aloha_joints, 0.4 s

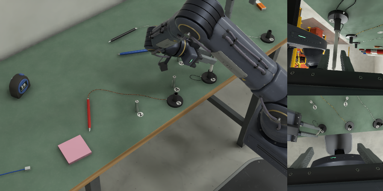R joints -54 28 -14 87 -8 79 43, 377 29 274, 0 0 -100, 0 -100 0, 110. L joints 17 42 7 97 24 76 43, 389 119 104, -41 -76 -50, 88 -48 0, 27. Torso joints 534. Camera -206 965 1028, 49 -45 -74, -66 -75 2
[0.289, 0.741, 0.114, 1.701, 0.417, 1.320, 0.748, 0.24, -0.947, 0.492, -0.251, 1.525, -0.146, 1.374, 0.758, 1.00, 0.534]

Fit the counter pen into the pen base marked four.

[0.298, 0.729, 0.108, 1.668, 0.407, 1.365, 0.756, 0.29, -0.948, 0.492, -0.251, 1.526, -0.146, 1.374, 0.759, 1.00, 0.534]
